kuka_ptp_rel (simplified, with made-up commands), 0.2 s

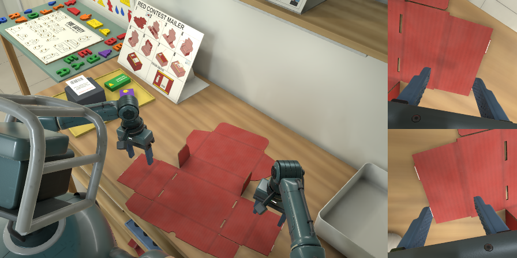R joints 64 48 -64 87 77 -92 33, 514 -272 60, 1 10 -100, -2 100 10, 66. L joints 70 40 -73 91 78 -90 51, 500 180 61, 1 -10 -100, -3 99 -10, 66. Torso joints 339. Base. Camera -129 -414 997, 62 38 -69, 52 -85 0

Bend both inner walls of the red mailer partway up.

R: PTP_REL {A1 -3.62, A2 2.05, A3 -0.80, A4 1.09, A5 -1.98, A6 3.22, A7 -0.80}
L: PTP_REL {A1 -3.32, A2 2.13, A3 -1.19, A4 1.67, A5 -2.27, A6 2.26, A7 -0.25}
